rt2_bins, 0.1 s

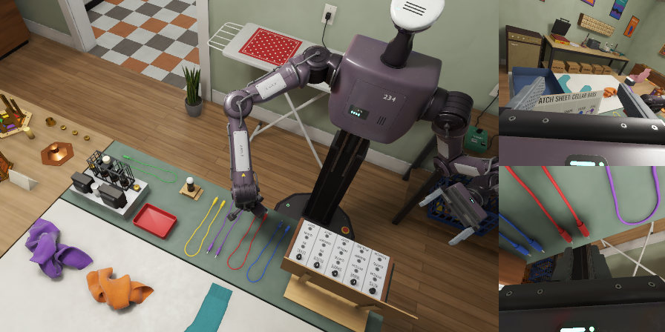R 365 -245 62, -43 17 -88, -38 -93 0, 26. L 415 269 491, 85 -53 -7, -50 -83 25, 110. Base. Camera 1038 -59 1277, -56 -21 -80, -43 90 7

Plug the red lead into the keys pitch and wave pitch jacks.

0 129 128 128 128 128 128 194 128 128 128 128 128 128 0 128 128 128
